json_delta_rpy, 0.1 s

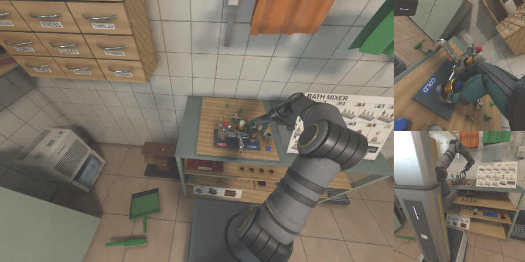R 486 -78 855, 0 0 -100, 8 100 0, 34, tips 13 16 104, 18 62 105, 3 63 104. Base. Camera 15 165 1405, 63 6 -77, 9 -100 0

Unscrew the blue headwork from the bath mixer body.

{"arm": {"position": {"x": -0.6, "y": -0.6, "z": 0.0}, "rotation": {"roll": 0.0, "pitch": 0.1, "yaw": 11.3}, "grip": 0.24}}
